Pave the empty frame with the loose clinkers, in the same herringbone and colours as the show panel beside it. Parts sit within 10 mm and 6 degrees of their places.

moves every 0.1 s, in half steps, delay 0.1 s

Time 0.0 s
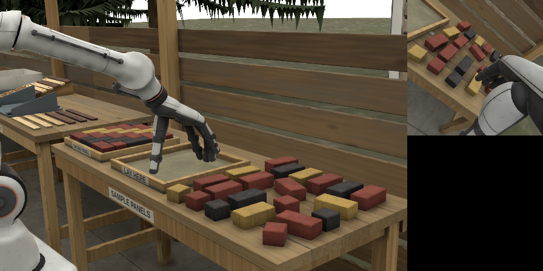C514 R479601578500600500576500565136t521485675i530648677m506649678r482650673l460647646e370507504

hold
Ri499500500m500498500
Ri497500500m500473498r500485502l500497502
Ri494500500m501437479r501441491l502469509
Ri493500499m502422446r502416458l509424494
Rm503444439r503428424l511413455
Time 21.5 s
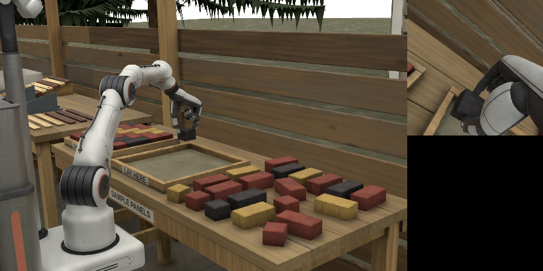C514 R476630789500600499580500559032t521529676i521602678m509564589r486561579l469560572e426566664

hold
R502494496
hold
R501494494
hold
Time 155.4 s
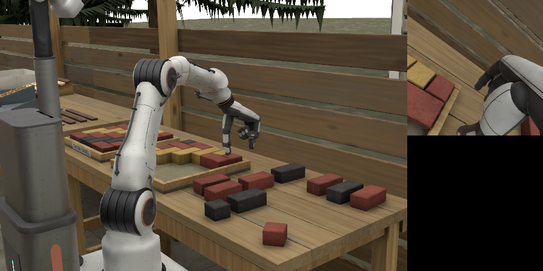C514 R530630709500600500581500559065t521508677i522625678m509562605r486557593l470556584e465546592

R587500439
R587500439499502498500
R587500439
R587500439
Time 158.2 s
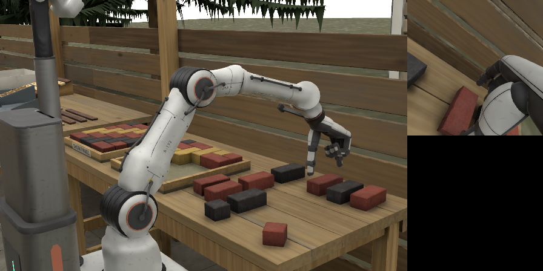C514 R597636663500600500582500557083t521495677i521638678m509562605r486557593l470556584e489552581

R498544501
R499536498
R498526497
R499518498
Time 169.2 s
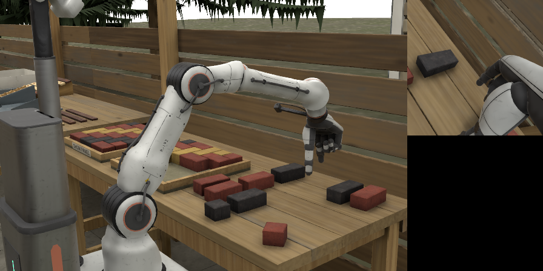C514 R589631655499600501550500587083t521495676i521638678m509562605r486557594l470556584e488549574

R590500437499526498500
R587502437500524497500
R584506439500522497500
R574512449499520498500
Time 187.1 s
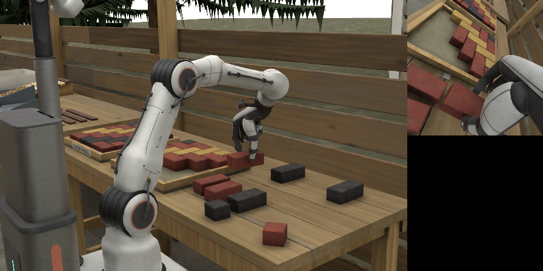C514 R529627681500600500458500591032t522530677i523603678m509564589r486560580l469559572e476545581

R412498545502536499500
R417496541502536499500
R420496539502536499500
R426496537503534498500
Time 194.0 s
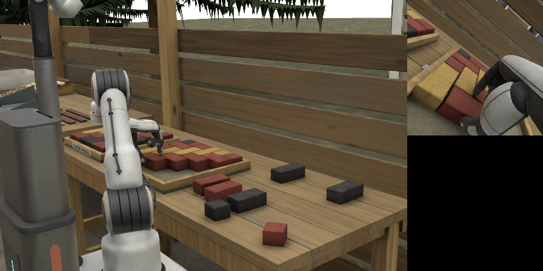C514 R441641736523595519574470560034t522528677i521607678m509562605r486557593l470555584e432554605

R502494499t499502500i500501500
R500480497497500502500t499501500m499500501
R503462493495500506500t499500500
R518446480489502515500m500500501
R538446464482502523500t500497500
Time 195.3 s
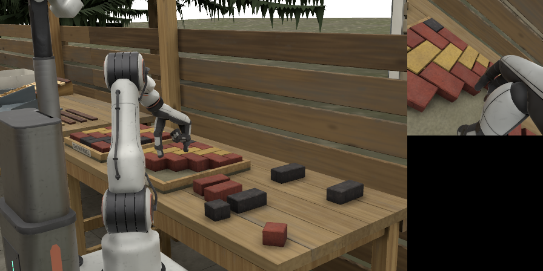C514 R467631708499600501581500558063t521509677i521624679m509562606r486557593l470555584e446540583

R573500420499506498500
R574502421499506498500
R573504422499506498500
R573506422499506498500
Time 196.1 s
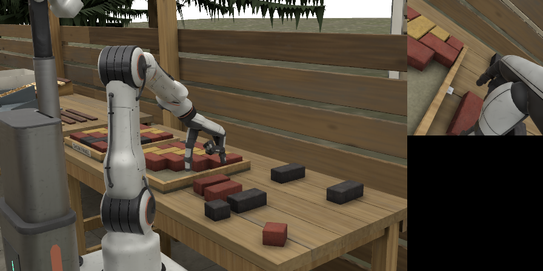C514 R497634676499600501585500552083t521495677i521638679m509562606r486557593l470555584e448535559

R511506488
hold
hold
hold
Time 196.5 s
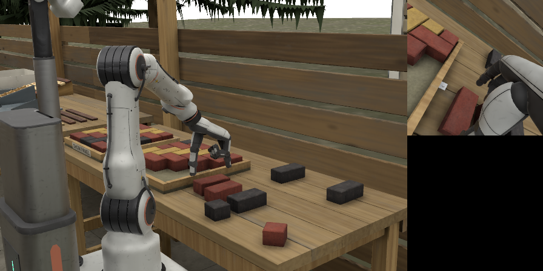C514 R500636672500600500586500551083t521495677i521638679m509562606r486557593l470555584e448535557

R500516497
R502534499
R502542499
R500536500
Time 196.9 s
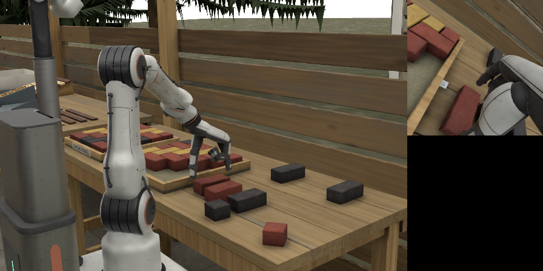C514 R500640672500600500586500551083t521495677i521638679m509562606r486557593l470555584e448535559

R500528497
R500516497
R500506497
hold
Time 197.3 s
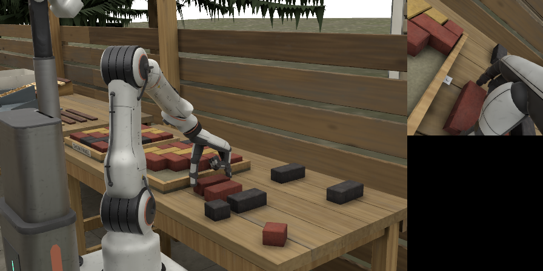C514 R500646672500600500586500551083t521495677i521638679m509562606r486557593l470555584e449535562

hold
Rt500502500
Rt500507500i500494500
Rt500511500i500490500
Rt500499500
Rt500506501i500496501m500500499
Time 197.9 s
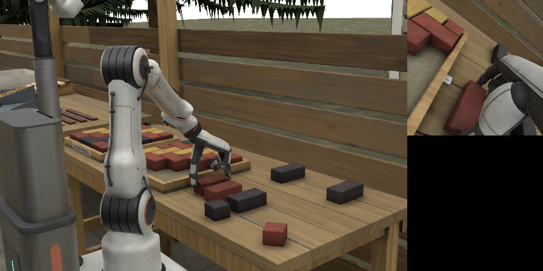C514 R500647672500600500586500551078t521498677i521634678m509562606r486557593l470555584e449535562

Rt501522502i501482503m500500496r500500497l501501497
Rt502538500i502468501m500499495r500500496l501501496
Rt501541499i502463500m500500495r500500496
Rt501540499i502463500m500500495r500500496l501501496
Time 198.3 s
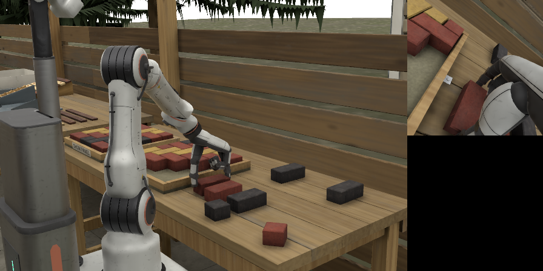C514 R500646672500600500586500551076t522499677i521633679m509562602r486557591l470556582e449535562

Rm500500495r500500496
Rm500500496r500501496l501501497
Rm500500496r500501496l500501497
Rm500500496r499501496l500501497
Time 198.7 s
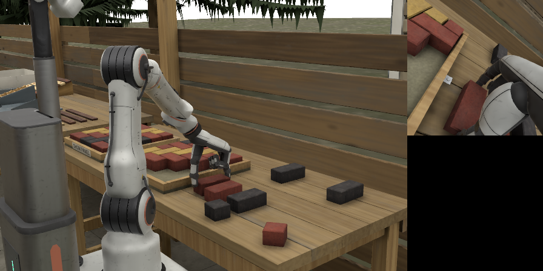C514 R500646672500600500586500551076t521500677i521633679m509561596r486558586l470557578e449535562

R500496497m500500496r499501496l500501497
R500484497t502539499m500501496r499501496l500501497
R499464498
R498430501m500502498r500502498
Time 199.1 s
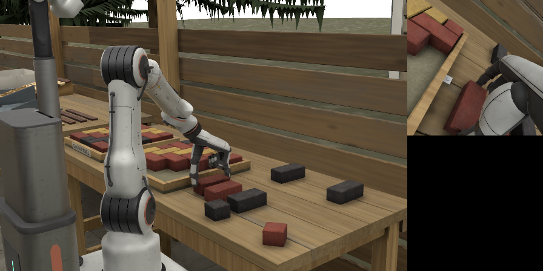C514 R500646672500600500586500551076t521500677i522633679m509562591r486559581l469559574e449535561

R493406505500496500500
R472414519500482500500
R451438539500470500500
R437466549500464500500
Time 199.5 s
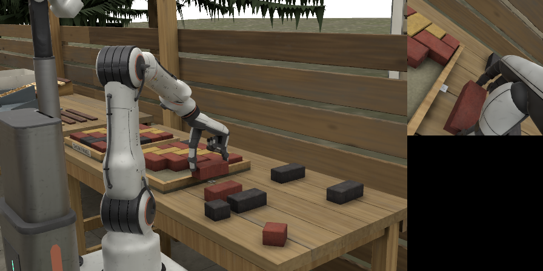C514 R498630674500600500583500556077t521500677i521633679m509564589r486560580l469559572e447535556

R435484553500462500500
R436494552501462502500
R438498551501462502500
R440496547501462502500
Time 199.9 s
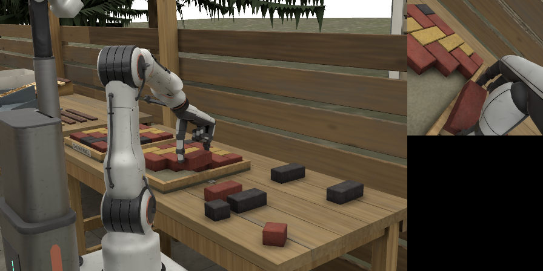C514 R484627686501600499565500576077t521500677i522633679m509564589r486560580l469559572e448535559

R442498546502462503500
R442496546502462503500
R445498543502464503500
R446496545504464502500
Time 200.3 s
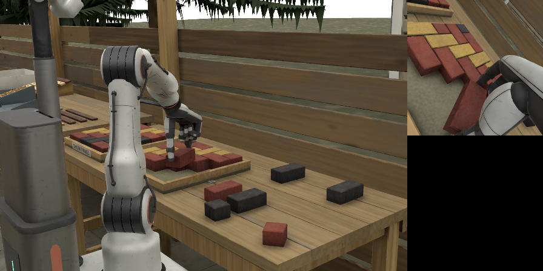C514 R472627696501600499541501591077t521500677i522633679m509564589r486560580l469559572e448536565

R444498546504462502500
R443496544501464502500
R445496543501464502500
R443496544502462503500
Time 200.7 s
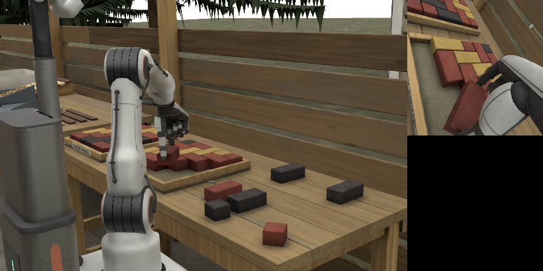C514 R460628707501600499515501599077t521500677i522633679m509564589r486560580l469559572e449537573

R443498544502462503500
R443498544502464503500
R442496546502464503500
R441496548502464503500
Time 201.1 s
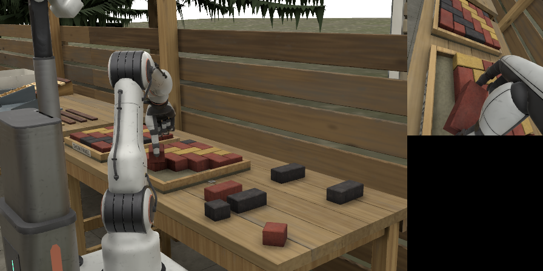C514 R448628717501600499487501599077t521500677i522633679m509564589r486560580l469559572e449541584

R439496550502464503500
R436498552502462503500
R435498550501464502500
R438498548501468502500
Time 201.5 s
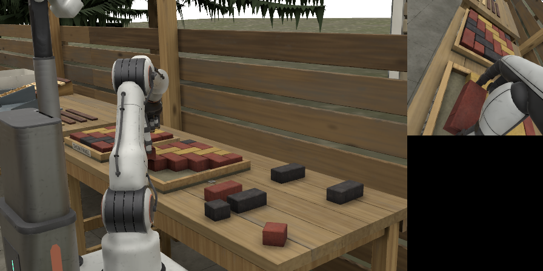C514 R435629728501600499460501592077t521500677i522633679m509564589r486560580l469559572e448547597

R446496542502474503500
R461496532502482503500
R474496518502488503500
R487494506
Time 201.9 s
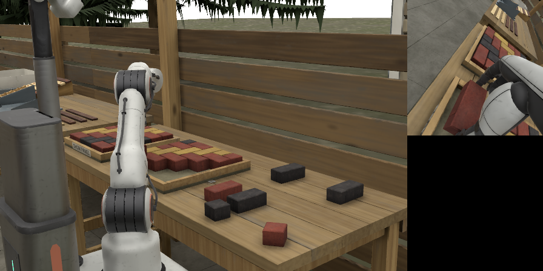C514 R424630737501600499442501582077t521500677i522633679m509564589r486560580l469559572e447556610

hold
hold
R500494497
hold
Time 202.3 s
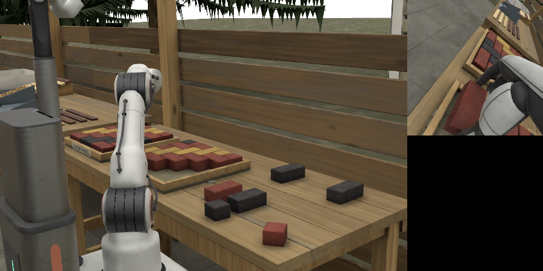C514 R422630739500600500440500580077t521500677i522633679m509564589r486560580l469559572e446557611

R499498498
R499504498
R499510498
R499512498
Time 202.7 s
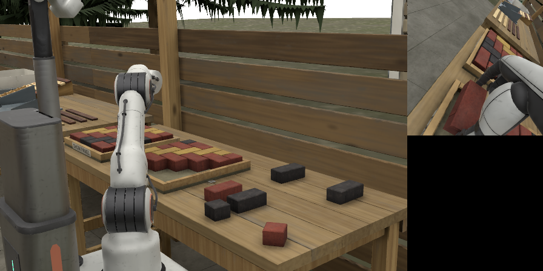C514 R422631739500600500441500580077t521500677i522633679m509564589r486560580l469559572e446558611

R499516498
R500520497
R500524497
R502524499
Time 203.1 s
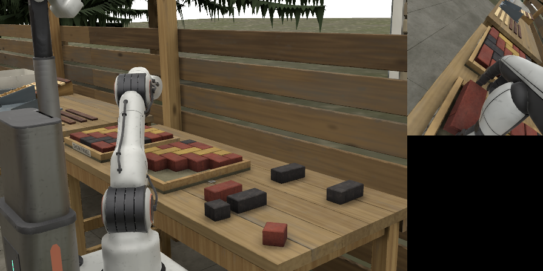C514 R422636739500600500441500580077t521500677i522633679m509564589r486560580l469559572e446558612

R499524498
R496522498
R494514499
R497508500t502530501i501472501
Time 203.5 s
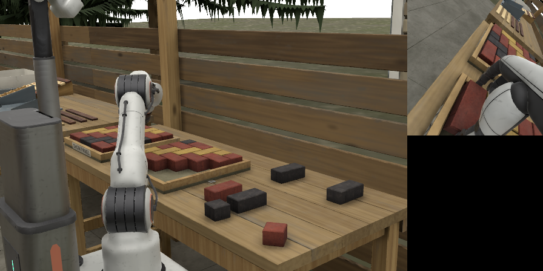C514 R421643739500600500441500580077t521500677i522633679m509564589r486560580l469559572e446559613

Rt501510501i500491501
Rt500499500i500501500
Ri500501500
Rt499498500i500501500
hold
R500500497
Ri500500501
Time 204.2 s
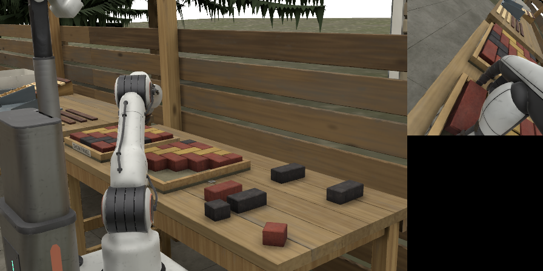C514 R421644739500600500441500580082t521497677i522636679m509564589r486560580l469559572e446560613

hold
hold
Ri500499500
R500494497t500499500i500501500r501500500l499500500
R500478497i500501500
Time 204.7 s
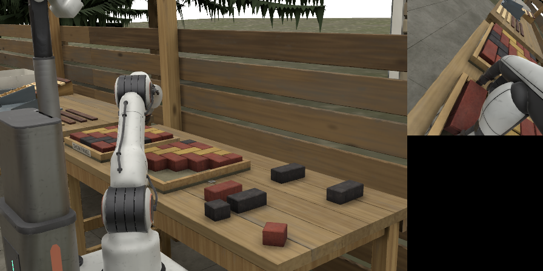C514 R421644739500600500441500580082t521497677i521636679m509564589r486560580l469559572e446560613

R502458496
R512438479t500498500i500500499m500499506r499500504l502498503
R526434457500502500500t500501500i500502499m500498516r499497514l502496512
R544452433t500507500i500497499
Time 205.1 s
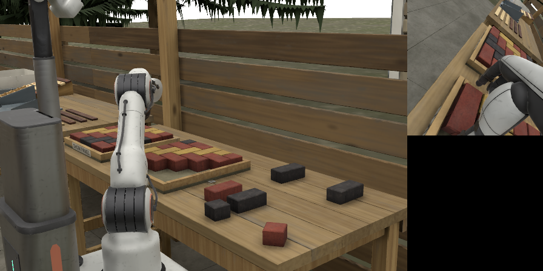C514 R422636738500600500441500580083t521495677i521637679m509563590r487560581l468559573e447557611

R555478415t500510499i500491499
R561494406497502500500t500510499i500490499
R561498406t500510500i500490500
R561502406497502500500t500512500i500489500
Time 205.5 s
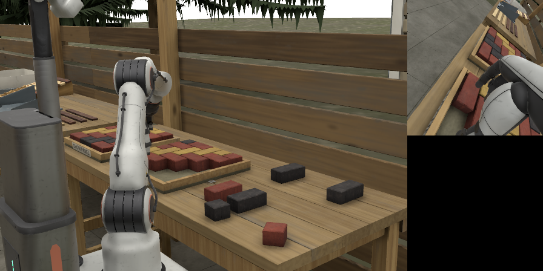C514 R433630721500600501442499581069t521505676i522629678m509562605r486557594l470555584e450546595

R563502405t500512500i500487500
R562500408t500510500i500489500
R562500408497502500500t500510500i500489500
R562502408m500500499r500500499l500501499
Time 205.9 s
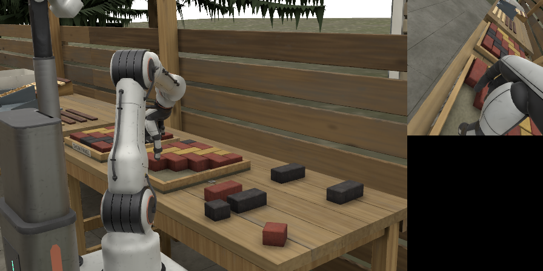C514 R446630701500600502443498582049t521518676i522615678m509562605r486557594l470555584e451539577

R562502408t500499500i500499500m500500501r500499500l500501500
R564502407494502499500t500501500i500499500r500500501
R561502406t501508499i501489499m500500499r500500499l501500500
R561502406496502498500t501522497i502477496m500499495r500500496l501500496
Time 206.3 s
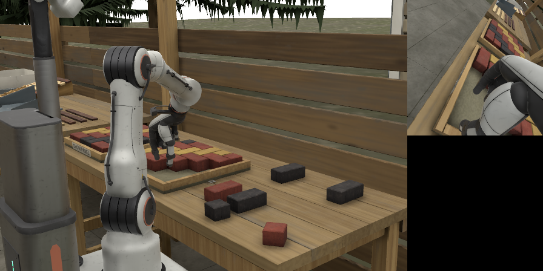C514 R460630681500600502445498583042t522522677i522609678m509562606r486557594l469556584e450535562

R564502407497502500500t500503500i500498500m499500500r499500500l501500500
R564500407t499494501i499510501m500500502r500500502
R564502407494502499500l500500503
R564502407494502499500
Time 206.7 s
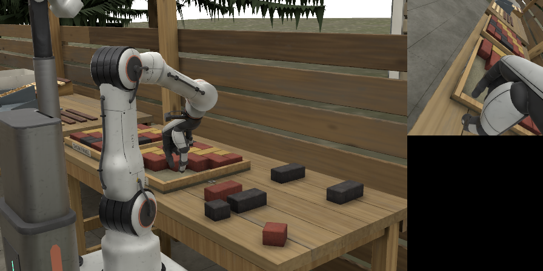C514 R473631661500600502446498584029t522531676i522601678m509561605r486557593l470556583e445535550

R564502407t500498500
R564502409497502500500
R564502407
R562504408494502499500
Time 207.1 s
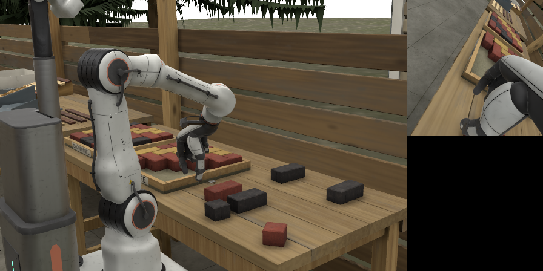C514 R486631641500600502447498585038t521526677i522608678m509562606r486557594l470556585e439535545

R562506411
R557514421
R548520432
R533520453496502501500
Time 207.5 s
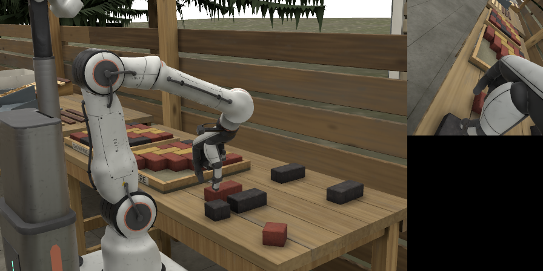C514 R499633622500600502448498586038t521525677i522608678m509562606r486557594l470556585e436535546

R521516471
R510510486
hold
hold
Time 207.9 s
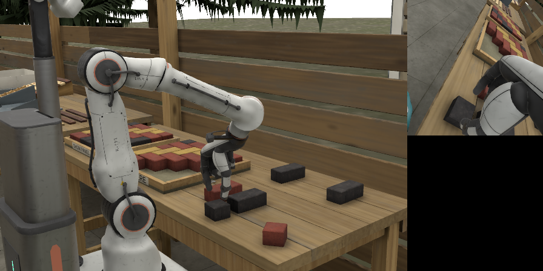C514 R504636615499600501449499586038t521525677i522608678m509562606r486557594l470556585e438535548

hold
hold
hold
R502500499
hold
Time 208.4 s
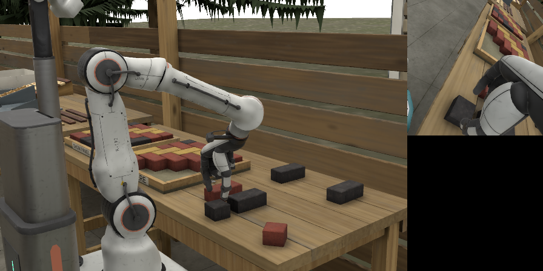C514 R504636615500600500449500586038t521525677i522608678m509562606r486557594l470556585e438535548

hold
hold
R500518500
R503538500
R503544500
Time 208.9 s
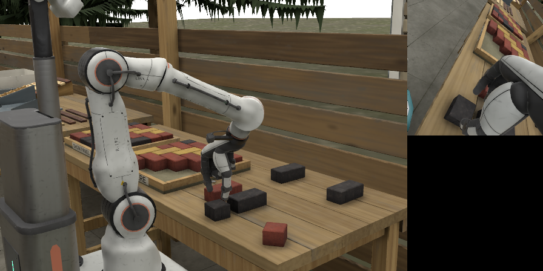C514 R504638615500600500449500586038t521525677i522608678m509562606r486557594l470556585e439535548

R500538500
R499528498
R499516498
R499506498
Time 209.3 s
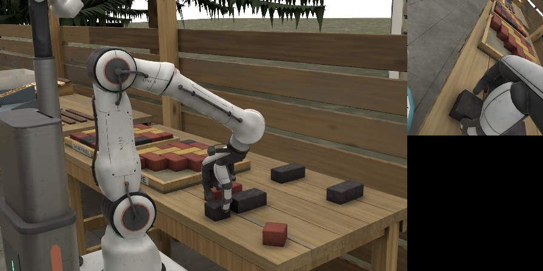C514 R504646615499600500449500586038t521525677i522608678m509562606r486557594l470556585e443535550

R500502500
hold
Rt500504500i500498500
Rt500509500i500492500
Rt500513500i500488500
